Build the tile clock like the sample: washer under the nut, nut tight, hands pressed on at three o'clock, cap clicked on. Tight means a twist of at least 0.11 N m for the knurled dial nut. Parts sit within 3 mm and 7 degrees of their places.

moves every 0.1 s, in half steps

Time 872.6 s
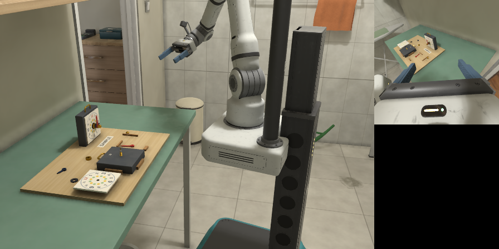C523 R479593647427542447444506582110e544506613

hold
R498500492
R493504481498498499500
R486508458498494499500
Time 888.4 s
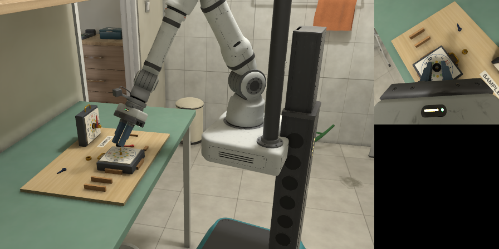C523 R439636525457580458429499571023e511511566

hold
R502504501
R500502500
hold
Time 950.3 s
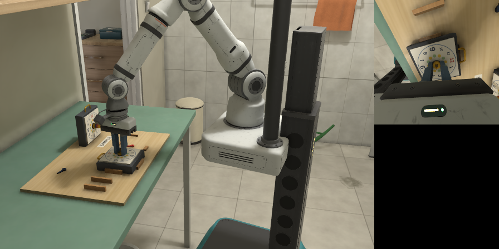C523 R441645526499600500410500543018e500521554

hold
R502500500500502500511
hold
hold
R500500500
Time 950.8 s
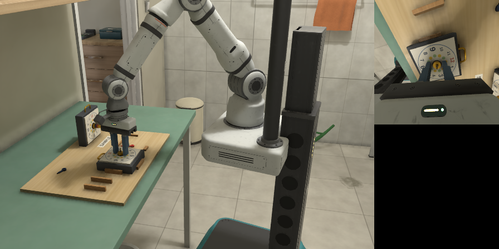C523 R441645526499600500410500543029e500521554

hold
hold
R500492500
R498482500
R483470496
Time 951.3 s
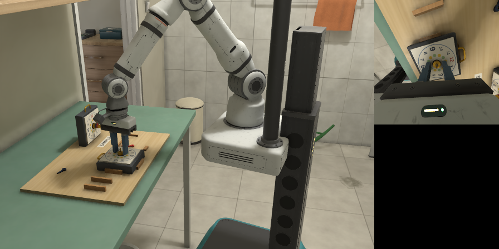C523 R441644526499600500410500544029e501520555

R454462490
R424468485500502500500
R403482482
R392494479500504500500
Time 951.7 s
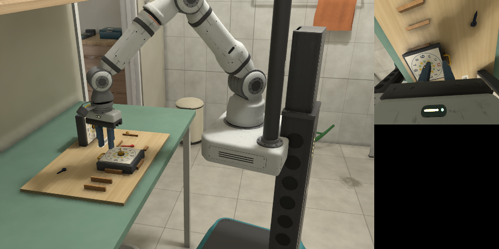C523 R427637524499600500410500544029e496524554

R388500478500504500500
R390510477
R394522478500502500500
R409540483
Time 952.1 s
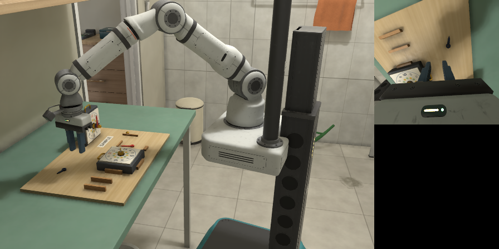C523 R404639519500600500411500546029e481539550

R435556487500502502500
R461554493
R481538496
R491520498
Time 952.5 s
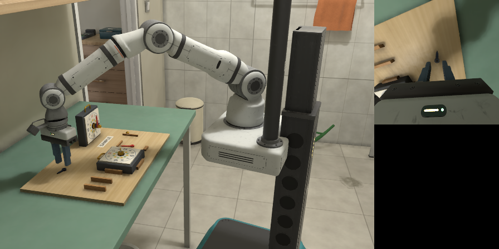C523 R394649517500600500412500547029e473552548

hold
hold
R502500500
hold
R502502500500504500500
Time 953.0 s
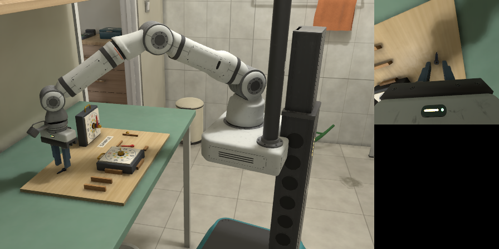C523 R394650517499600500412499547029e473553548

R500506500500508500500
R500512502500512500500
R500518502500514500500
R502516500500514500500
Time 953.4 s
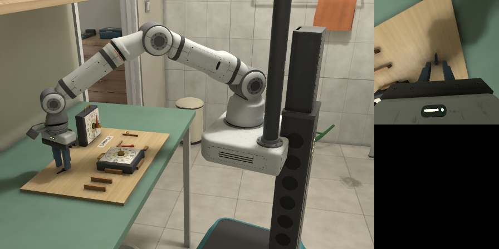C523 R394653517499600500416499554029e472554548

R502512500
R500506500
hold
hold
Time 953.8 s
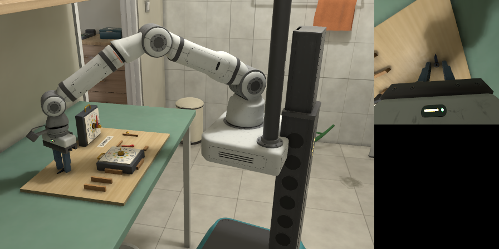C523 R394654517499600500417500556029e472555548

hold
R502500500500500500471
hold
hold
R500498500
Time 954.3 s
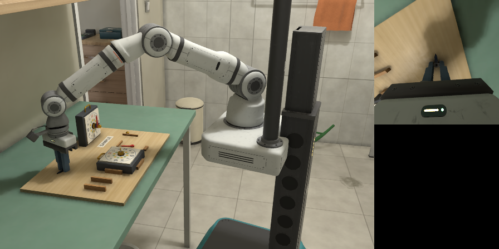C523 R395655517499600500417500557015e472555548

hold
hold
R502494501
R509482502
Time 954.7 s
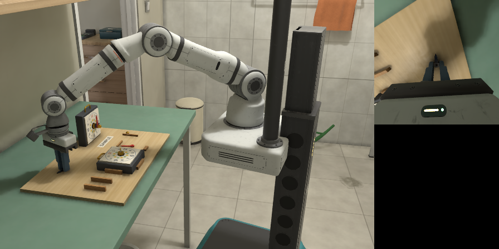C523 R395654517499600500417500556014e472554548

R517468502500488500500
R526454504500466500500
R530452505500440500500
R532458507500422500500
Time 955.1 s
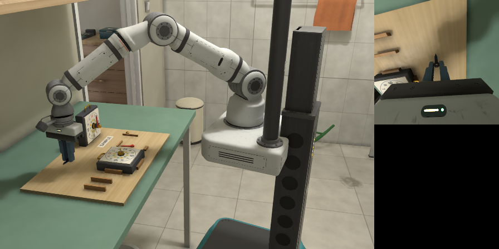C523 R400645518499600500404499529014e477546549

R532468507500412498500
R533474509500408498500
R535478508500408500500
R534482506500408500500
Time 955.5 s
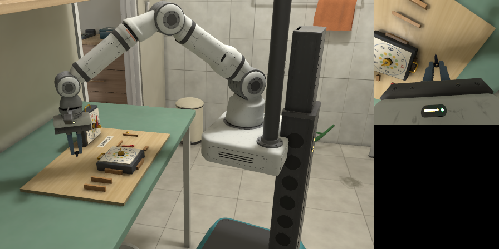C523 R407640520499600499406499465014e482538551

R534486506500406500500
R532490507500406500500
R532490507500408500500
R531492507500408500500
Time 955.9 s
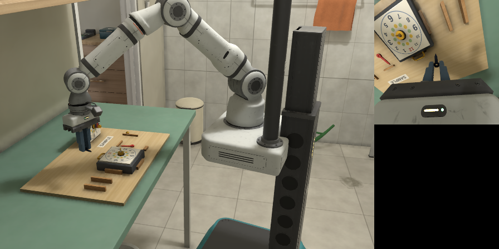C523 R413638521499600499441499419014e487532552

R531496507500408500500
R532496507500406500500
R534496506502406500500
R534498506502408500500
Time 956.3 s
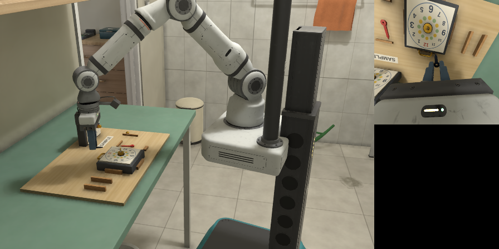C523 R420637523499600499512500401014e492528553

R537500508500408500500
R537500508500406500500
R539498507500406500500
R541500507500408500500
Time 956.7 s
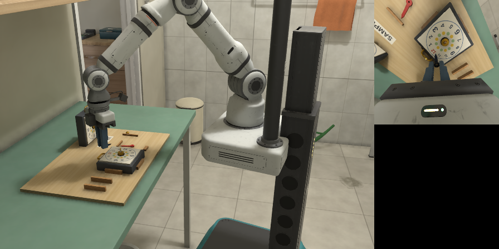C523 R428637524499600499571500430014e496523554

R546500510500412500500
R548500511500418500500
R546502510500438500500
R541504509500468500500
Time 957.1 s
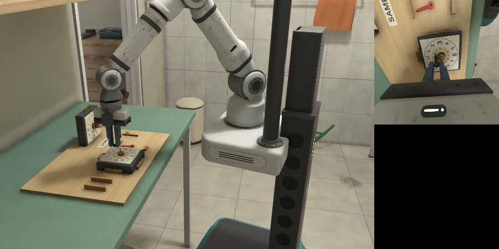C523 R438638526499600499596501473014e502519556

R530506505
R515506503
R506506501
hold
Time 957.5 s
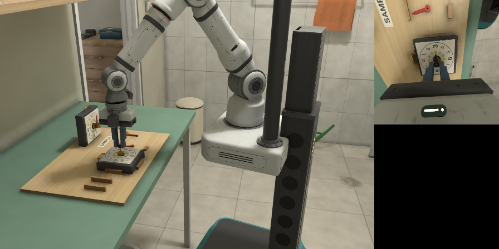C523 R441639527499600499597500474014e503518556

hold
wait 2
R500502500
R500504500500502500500
R500512500500512500500
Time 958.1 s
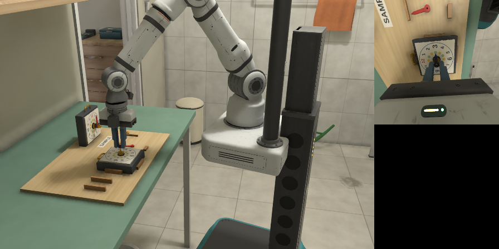C523 R441639526499600499596501474014e503518556

R500518500500526500500
R500516500500532500500
R498510500500530500500
R500504500500506500500
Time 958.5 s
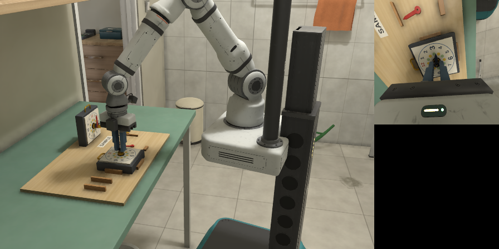C523 R441642527499600499590500455014e502519555

R500504500500482500500
R500502500500468500500
R500502500500468500500
R500500500500480500500
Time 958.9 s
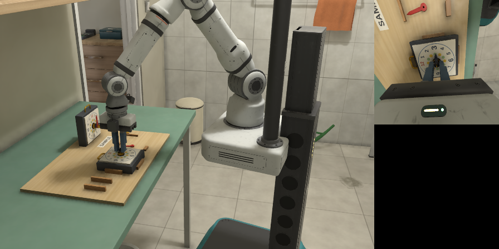C523 R441643527499600499596500471014e501519555

hold
hold
R500504500
R502506500
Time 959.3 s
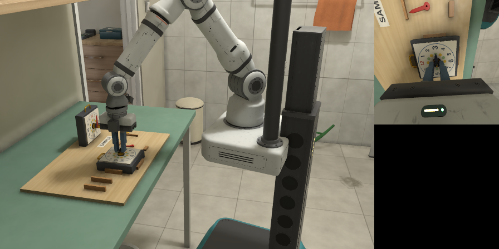C523 R441643527499600499597500474014e501520555

R502510500
R500516500
R500520500
R500522500
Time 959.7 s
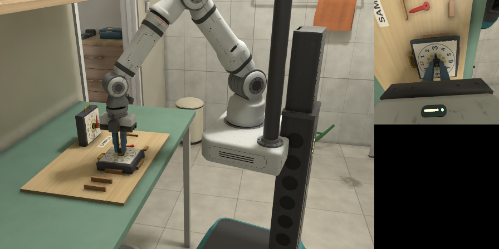C523 R441643527499600499597501474014e501520555

R500522500
R500520500
R500512500
R500504500
R500502500
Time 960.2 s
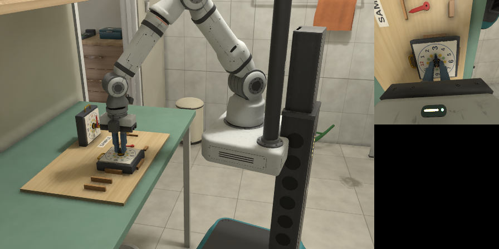C523 R441643527499600499597500474014e501520555

hold
hold
R500502500500500500515
hold
hold
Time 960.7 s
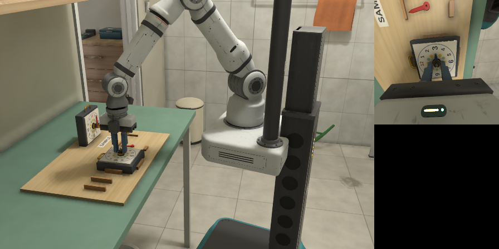C523 R441644527499600499597500474024e501520555

hold
R500494502
R500482502
R505472519504488499500
